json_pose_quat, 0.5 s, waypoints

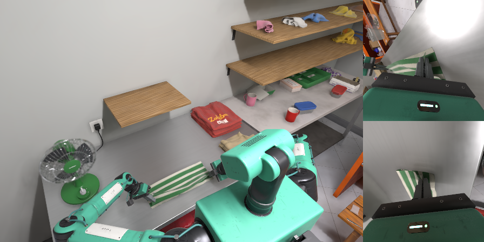R 524 -198 885, 53 14 -84, -84 0 -54, 2. L 526 177 882, -32 -57 -76, 50 59 -64, 2. Base. Camera -175 382 1974, 70 -38 -61, -47 -88 1
{"right": {"position": [0.524, -0.198, 0.885], "rotation": [0.245, -0.690, 0.664, -0.149], "gripper": 0.002}, "left": {"position": [0.526, 0.177, 0.882], "rotation": [0.062, -0.303, -0.888, 0.340], "gripper": 0.002}, "base": [0.000, 0.000, 0.000]}

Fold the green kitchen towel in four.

{"right": {"gripper": 0.000}, "left": {"position": [0.526, 0.177, 0.884], "rotation": [0.061, -0.302, -0.888, 0.340], "gripper": 0.000}}
